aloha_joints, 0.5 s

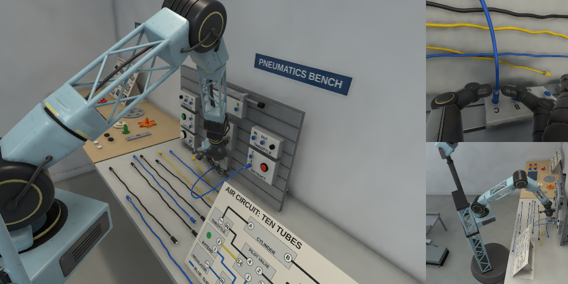R joints 35 52 21 102 -27 14 -55, 771 -199 77, 30 6 -95, 51 83 21, 16, tips 0 -21 158, 30 124 157, 0 18 160, -30 118 163. Torso joints 602. Base. Camera -202 -471 769, 84 25 -49, 31 -95 5
[0.602, 0.915, 0.364, 1.780, -0.475, 0.246, -0.962, 0.10, 0.000, -0.021, 0.158, 0.030, 0.124, 0.157, 0.000, 0.018, 0.160, -0.030, 0.118, 0.163, 0.602, 0.000, 0.000, 0.000]

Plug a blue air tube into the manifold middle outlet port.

[0.578, 0.871, 0.376, 1.801, -0.473, 0.287, -0.959, 0.19, 0.000, -0.028, 0.158, 0.030, 0.124, 0.157, 0.000, 0.025, 0.160, -0.030, 0.125, 0.156, 0.602, 0.000, 0.000, 0.000]
